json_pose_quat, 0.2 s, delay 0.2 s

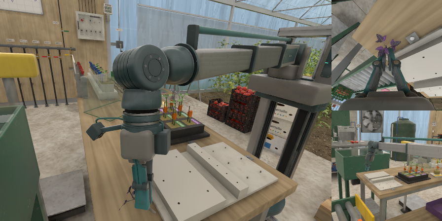R 1009 327 914, 4 23 -97, -65 -73 -20, 4. Camera 1099 543 1174, -46 -81 -35, -88 47 7
{"arm": {"position": [1.009, 0.327, 0.914], "rotation": [0.116, -0.930, 0.349, 0.022], "gripper": 0.004}}

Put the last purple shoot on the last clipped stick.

{"arm": {"position": [0.914, 0.247, 0.949], "rotation": [0.024, -0.933, 0.304, -0.191], "gripper": 0.005}}
